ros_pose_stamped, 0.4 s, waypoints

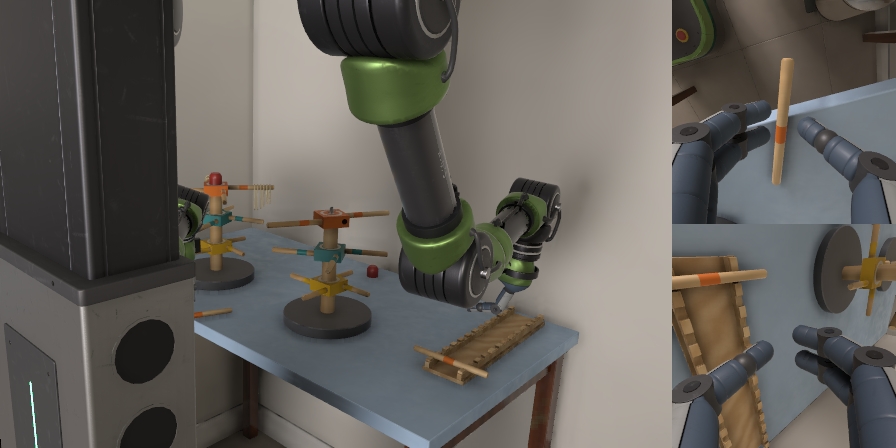R 618 -44 140, -5 69 -72, -6 72 70, 16, tips 0 -17 146, 12 15 146, -12 16 147. L 334 500 53, 0 0 -100, 36 93 0, 21, tips 0 20 146, 12 -19 147, -12 -18 147. Base. Camera -398 -612 582, 72 65 -26, 68 -73 4
right_pose: {position: {x: 0.6179, y: -0.0440, z: 0.1399}, orientation: {x: 0.034, y: -0.926, z: -0.375, w: 0.011}}
right_gripper: {position: 0.0158}
right_thumb: {thumb_x: 0.0000, thumb_y: -0.0172, thumb_z: 0.1455}
right_index: {index_x: 0.0115, index_y: 0.0155, index_z: 0.1463}
right_middle: {middle_x: -0.0115, middle_y: 0.0160, middle_z: 0.1467}
left_pose: {position: {x: 0.3335, y: 0.4997, z: 0.0529}, orientation: {x: 0.184, y: 0.983, z: 0.000, w: 0.000}}
left_gripper: {position: 0.0210}
left_thumb: {thumb_x: 0.0000, thumb_y: 0.0197, thumb_z: 0.1455}
left_index: {index_x: 0.0115, index_y: -0.0186, index_z: 0.1466}
left_middle: {middle_x: -0.0115, middle_y: -0.0182, middle_z: 0.1466}
base: {forward: 0.0000, left: 0.0000, turn_left: 0.000}

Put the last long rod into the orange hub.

right_pose: {position: {x: 0.5983, y: -0.0485, z: 0.1269}, orientation: {x: 0.298, y: -0.914, z: -0.277, w: 0.001}}
right_gripper: {position: 0.0160}
right_thumb: {thumb_x: 0.0000, thumb_y: -0.0167, thumb_z: 0.1459}
right_index: {index_x: 0.0115, index_y: 0.0165, index_z: 0.1468}
right_middle: {middle_x: -0.0115, middle_y: 0.0163, middle_z: 0.1469}
left_pose: {position: {x: 0.3335, y: 0.4996, z: 0.0529}, orientation: {x: 0.184, y: 0.983, z: 0.000, w: 0.000}}
left_gripper: {position: 0.0207}
left_thumb: {thumb_x: 0.0000, thumb_y: 0.0200, thumb_z: 0.1452}
left_index: {index_x: 0.0115, index_y: -0.0183, index_z: 0.1461}
left_middle: {middle_x: -0.0115, middle_y: -0.0180, middle_z: 0.1460}
